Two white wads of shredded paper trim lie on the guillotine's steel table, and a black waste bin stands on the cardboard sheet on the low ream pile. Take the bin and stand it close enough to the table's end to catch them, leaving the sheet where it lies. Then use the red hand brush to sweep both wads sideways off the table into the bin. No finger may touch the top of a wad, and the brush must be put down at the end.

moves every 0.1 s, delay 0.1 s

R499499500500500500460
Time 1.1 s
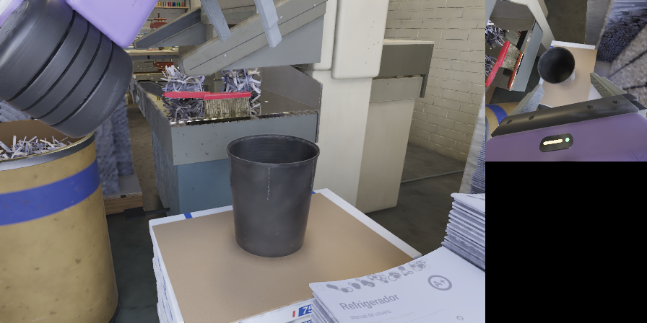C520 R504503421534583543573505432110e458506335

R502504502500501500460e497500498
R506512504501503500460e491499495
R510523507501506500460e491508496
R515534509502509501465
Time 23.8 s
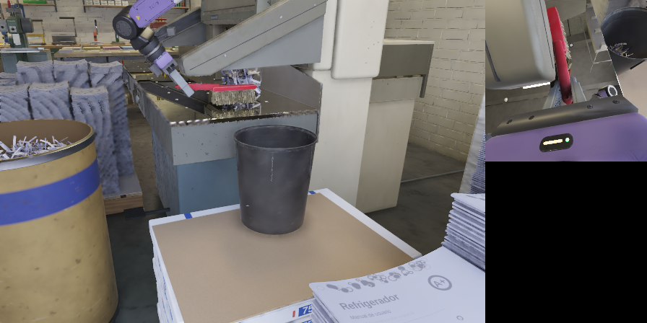C520 R456549542556579525541500409022e482454480

R473496547501501499500
R474491546501502500500
R478480543501502500500
R485469538501502499500
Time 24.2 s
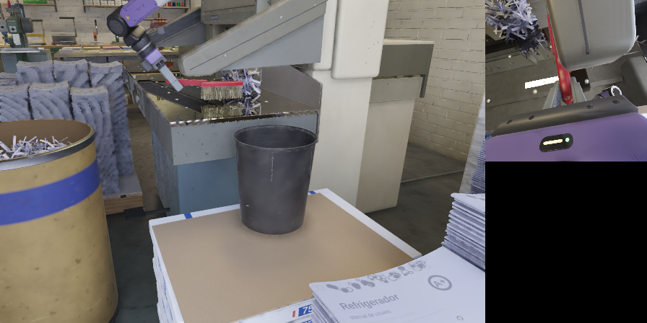C520 R445547563556580522538499407022e466458494

R497457527501502498500
R508449516501502499500
R516447511e508468499
R520450512501499499500e510467496
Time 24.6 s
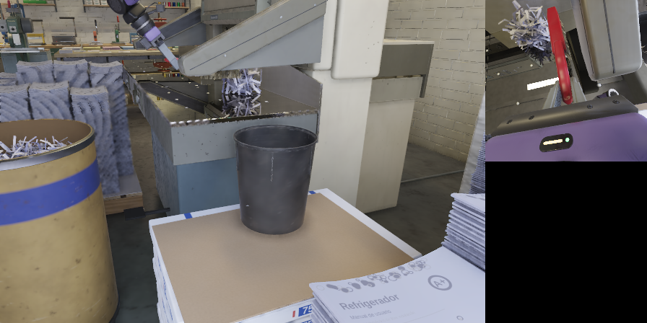C520 R445528574556580521535500406022e460450499

R521458523500495500500
R521468535499492501500
R519479544499490502500
R516488546499489503500
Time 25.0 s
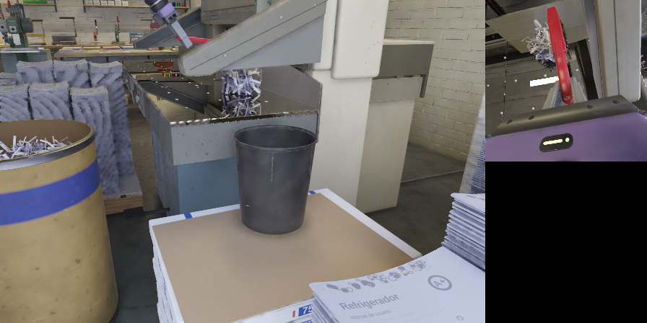C520 R454513587552582524543499410022e462439498

R511504535500491502500
R507516520501495500500
R502519508501497499500
R499517500
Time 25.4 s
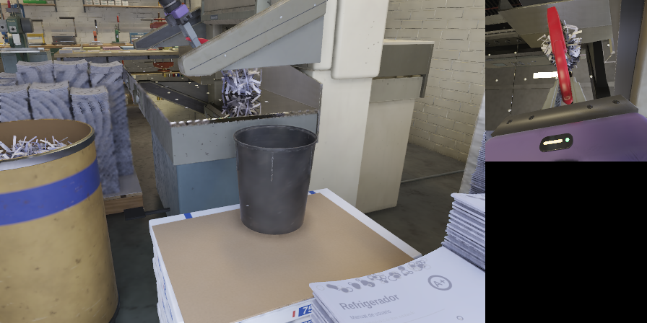C520 R458516600545585528553500415022e456442502

R494509491
R487503483499500501500
R482500476
R480499471
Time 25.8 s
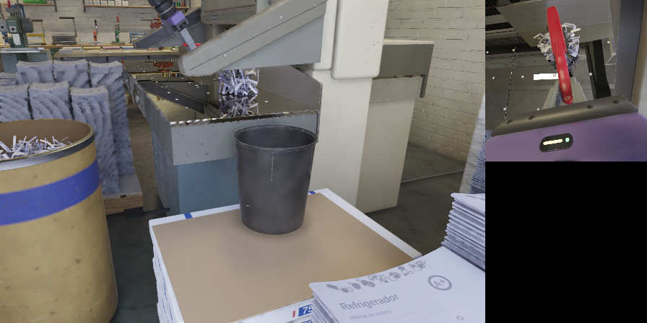C520 R455520596547583529554500416022e458444501

R479499469
R479499469
R478499469
R479498470
